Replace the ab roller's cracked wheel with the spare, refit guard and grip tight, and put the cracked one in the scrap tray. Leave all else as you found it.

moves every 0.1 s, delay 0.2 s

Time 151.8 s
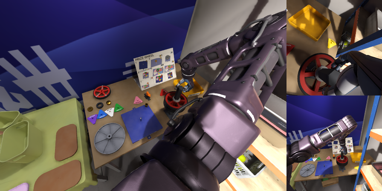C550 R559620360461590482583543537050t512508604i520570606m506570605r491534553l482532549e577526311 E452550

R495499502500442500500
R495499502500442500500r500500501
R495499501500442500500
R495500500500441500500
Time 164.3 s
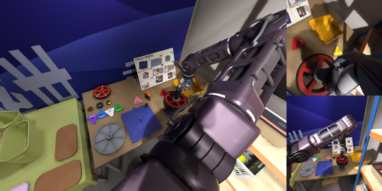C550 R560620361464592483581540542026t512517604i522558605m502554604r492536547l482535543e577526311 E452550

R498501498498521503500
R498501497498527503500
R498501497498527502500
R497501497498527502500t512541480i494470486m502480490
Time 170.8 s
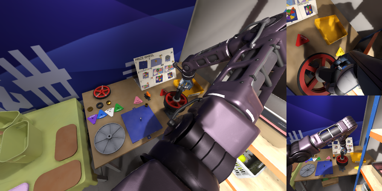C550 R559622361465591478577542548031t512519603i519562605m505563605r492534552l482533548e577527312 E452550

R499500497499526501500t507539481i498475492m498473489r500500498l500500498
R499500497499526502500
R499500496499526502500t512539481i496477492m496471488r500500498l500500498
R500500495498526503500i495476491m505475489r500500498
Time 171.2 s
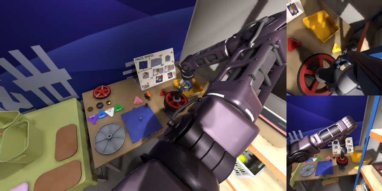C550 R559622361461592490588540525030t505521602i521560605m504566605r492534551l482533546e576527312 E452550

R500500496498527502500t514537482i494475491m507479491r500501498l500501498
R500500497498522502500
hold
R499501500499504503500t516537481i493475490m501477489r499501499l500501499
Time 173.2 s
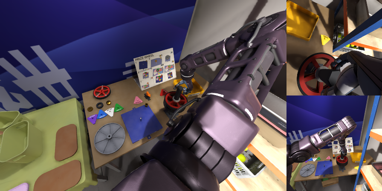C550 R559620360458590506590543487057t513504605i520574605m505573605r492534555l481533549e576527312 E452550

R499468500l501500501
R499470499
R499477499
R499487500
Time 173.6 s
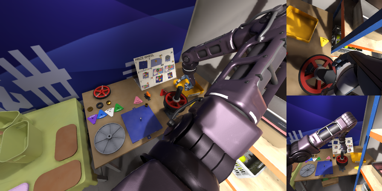C550 R559610360458590506590543487056t513505605i520573605m505573605r492534555l482533550e576520309 E452550

hold
hold
hold
hold
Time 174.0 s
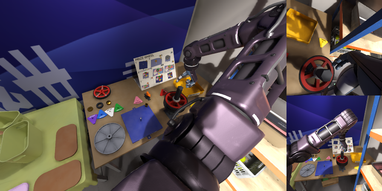C550 R559607360458590506590543487056t513505605i520573605m505573605r492534555l482533550e576519307 E452550

hold
hold
R499500498
hold
R499499499
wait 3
Ri500501500m500499500
Rt500496500i498505501m499490497
Rt500491500i496510500m499474485
Rt500487499i494513499m499468469
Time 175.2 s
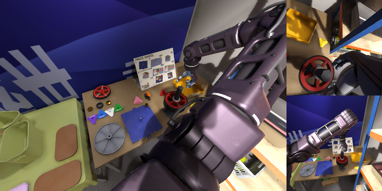C550 R559607360458590506590543487056t513504605i520575606m505571605r492534555l482533550e576519307 E452550

Rt500488498i494510498m500475466
Rm501488475
Rt500497499m501497490
Rm501499494
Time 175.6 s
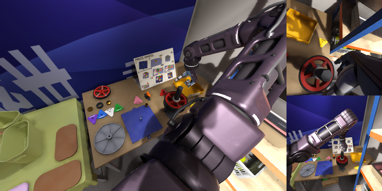C550 R559607360458590506590543487060t513491604i514588604m504538572r492534555l482533550e576519307 E452550

Rm500500496
B500499503
B500497510
B501493521
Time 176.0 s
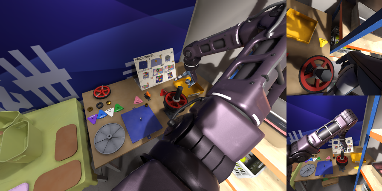C550 R559607360458590506590543487061t513490603i513589604m505537563r492534555l482533550e576519307 E452550

B502489532
B503486543
B503483553
B503481560
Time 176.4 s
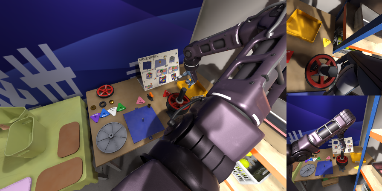C550 R559607360458590506589543487061t513490603i513589604m505537563r492534555l482533550e575519310 E452550

B504479566
B505477572
B505475577
B505475578
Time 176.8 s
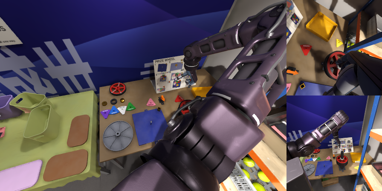C550 R559607360458590506589543487061t513490603i513589604m505537563r492534555l482533550e574519311 E452550

B505475580
B505475578
B505475577
B504477572
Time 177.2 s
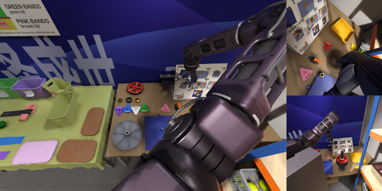C550 R559607360458590506590543487061t513490603i513589604m505537563r492534555l482533550e576519307 E452550

B504479565
B503481558
B503484550
B502487541
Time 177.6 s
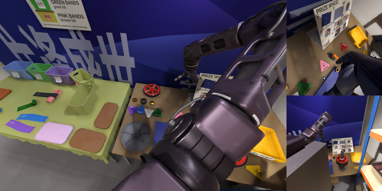C550 R559607359458590506590543487061t513490603i513589604m505537563r492534555l482533550e575519309 E452550

B502490530
B501494519
B500497509
hold
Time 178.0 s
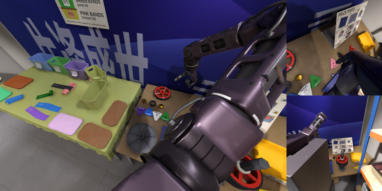C550 R559607359458590506590543487061t513490603i513589604m505537563r492534555l482533550e576518307 E452550

hold
hold
hold
hold
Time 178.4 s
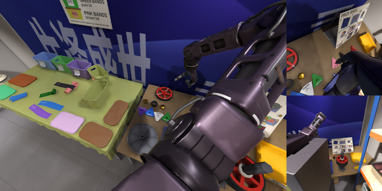C550 R559606360458590506590543487061t513490603i513589604m505537563r492534555l482533550e576519307 E452550

R497505508503496497500t500501501i500499501
R496510518506492494500t500504501i500496501
R495517529509488490500t500512503i500493502m500500499
R494521536511485489500t500504501i500495501
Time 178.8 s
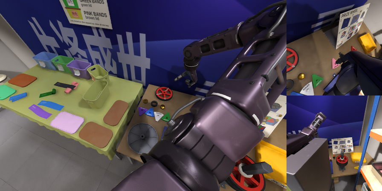C550 R559609363461592507592540493059t512490603i513587604m505537563r492534555l482533550e575520310 E452550

R493524540513484488500t500503500
R493524540515484489500t500501499i500496500
R494523539516485490500t500500499m500500501
R494523539517485491500t500505500i500496500
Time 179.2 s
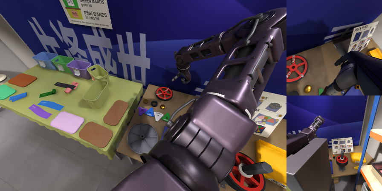C550 R558617376472595514595526515051t512496605i513582605m505537562r492534555l482533550e573532318 E452550

R494524539517486492500t500502499i500496500
R494524538517486494500t500504500i500496500
R495520533515489496500t500504500i500497500
R496515524512492497500t500504500i500498500
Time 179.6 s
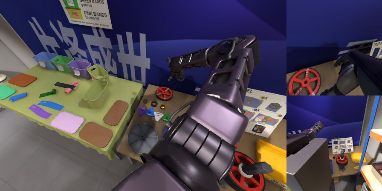C550 R556626393479593529592509538044t513500605i513576606m505537563r492534555l482533550e572550322 E452550

R497508514508495498500t500511500i500489500m500500499r500500499l500500499
Rt500502500i500499500r500499500l500499500
Rt501512499i501487499r500500499l500500499
Rt500497500i500505500r500500501l500500501
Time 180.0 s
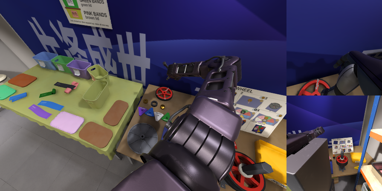C550 R555631402478589539588500548033t513508605i513569606m505537562r492534555l482533549e572559322 E452550

Rt500496500m500500501
hold
hold
hold
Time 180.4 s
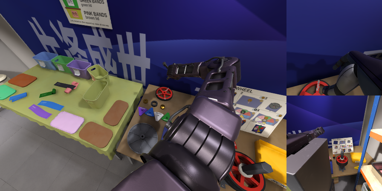C550 R555631402478589540588500548035t513507605i513572606m505537562r492534556l482533550e572559322 E452550

R499503499e500505500
R499510499e500512500
R499518499e500520500
R500524499e500526500
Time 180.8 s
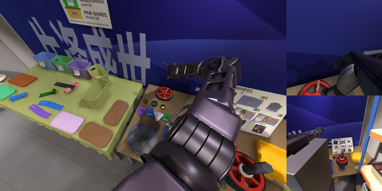C550 R555631402478589540588500548037t513505605i513573606m505537563r492534556l482533550e572558322 E452550

R500529499e499530500
R500528499e499529500
R499524499e500527500
R499523499e500526500
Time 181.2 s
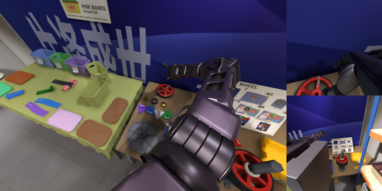C550 R555633402478589540588500548037t513505605i513573606m505537563r492534556l482533550e571559322 E452550

R499522499e500525500
R499522499e500525500
R499523499e500525500
R499522499e500523500
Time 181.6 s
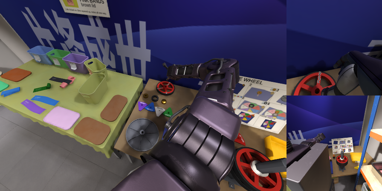C550 R555633402478589540588500548037t513505605i513573606m505537563r492534556l482533550e572560322 E452550

R499516499e500519501
R499508499
hold
hold
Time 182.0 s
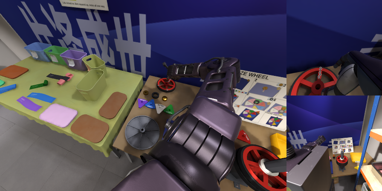C550 R555631402478589540588500548037t513505605i513573606m505537563r492534556l482533550e572558322 E452550

hold
hold
R499507502500499500500
R497514504500498500500
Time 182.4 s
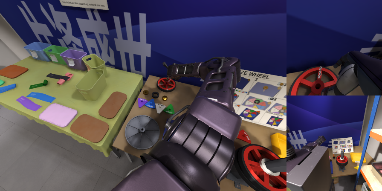C550 R555632402478589540588500548037t513505605i513573606m505537563r492534556l482533550e572559322 E452550

R495522507500497500500
R494527509500497500500
R494528510500497500500
R494528509500497500500
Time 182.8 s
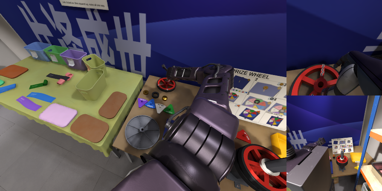C550 R553640405477589539586500551037t513505605i513573606m505537563r492534556l482533550e569569322 E452550

R495526506
R497523502501498500500
R498517500
R500512499
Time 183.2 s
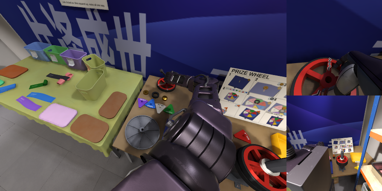C550 R552650408475589538584501554037t513505605i513573606m505537563r492534556l482533550e564581321 E452550

R500506499
hold
hold
Rt500505500i500497500
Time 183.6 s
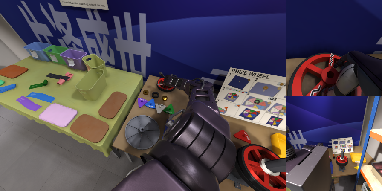C550 R552654408475589538584500554037t513505605i513573606m505537563r492534556l482533550e562584321 E452550

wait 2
Rt500504500i500497500
Ri500497500
Rt500503500i500497500
Rt500504500i500496500
Rt500504500i500495500
Rt500504500i500495500
Rt500504500i500494500
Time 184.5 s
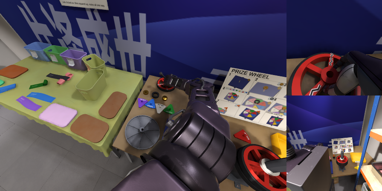C550 R552654408475589538584500554026t512513605i513566606m505537563r492534556l482533550e562584321 E452550

Rt500505500i500493500
Rt500501500i500493500
Rt500504499i500495499m500500499r500500499l500500499
Rt501509498i501491497m500500497r500500498l500500498
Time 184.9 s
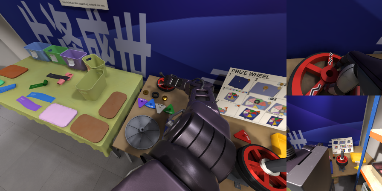C550 R552654408475589538584500554022t512515605i512562606m505537563r492534556l482533550e562584321 E452550

Rt501512497i501490497r500500497l501500498
Rt501511498i501491498m500500497l501500498
Rt501507499i501494499m500500497r500500498l501500498
Rr500500498l500500498
Rt500506499m500500497r500500498l500500498
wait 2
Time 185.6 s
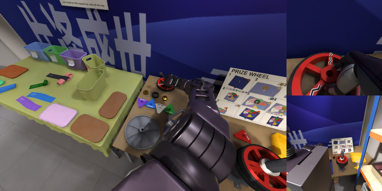C550 R552654408475589538584500554021t512515604i513561605m505537557r492534551l482533546e562584321 E452550

hold
R500498499
Rr500501499l500501500
R500498499
R500498499
hold
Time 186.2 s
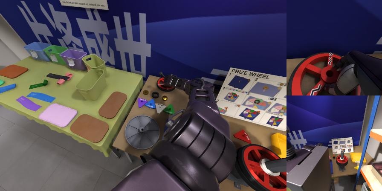C550 R552654408475589538584500554021t512515604i513561605m505537556r492534551l482534546e562584321 E452550

hold
R499490499
R499480499
R500468498
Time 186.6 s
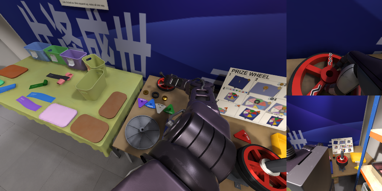C550 R552653408475589538584500554021t512515604i513561605m505537556r492534550l482534546e562583321 E452550

R500459498t502507499i501493499e516466503
R500449499t502509499i501492499r500501499l500500499e516457503
R500443499t502510499i501490499m500501499e514454502
R500439499t502511499i501489498m500501498r500501498l500500498e511451501
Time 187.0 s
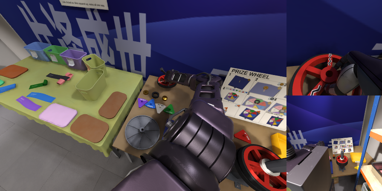C550 R552640408475589538584500554021t512515604i513561605m505537556r492534550l482534546e568570322 E452550

R499440499t501512498i501487497l500501498e508452500
R499440499t501513498i501487497m500500498r499501498e505456498
R499439499e504461496
R500439499e503463494
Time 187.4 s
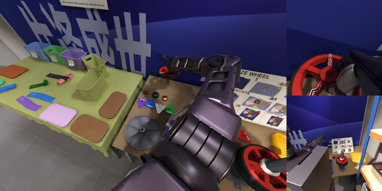C550 R552616408475589538584500554021t513516605i512561606m505538554r492536548l482535543e572550322 E452550

R500441498
R499441496
R497444493
R495459485
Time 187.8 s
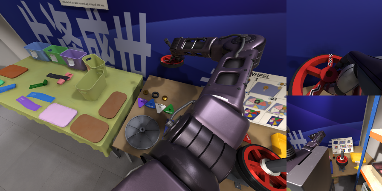C550 R552593408475589538584500554021t513516605i512560605m505537553r491536547l482535543e573536318 E452550

R495478479
R497492483
hold
hold
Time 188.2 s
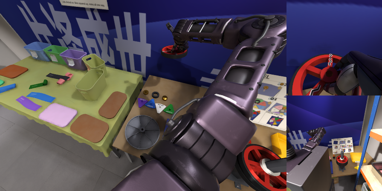C550 R550579402475589538584500554021t513516605i512560605m505537553r491536547l482535543e575527314 E452550

hold
hold
hold
R499499498
